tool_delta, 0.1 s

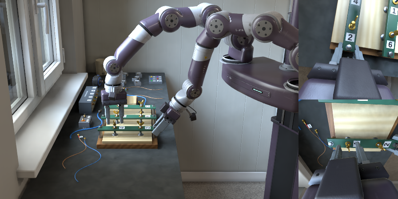R -135 590 1366, 0 100 -1, 98 0 22, 43. L 31 632 1366, -62 79 0, -1 0 100, 34. Base. Camera 687, 0 34 94, 100 0 0

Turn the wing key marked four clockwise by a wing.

R500500499500500501504 L500500500500500500466
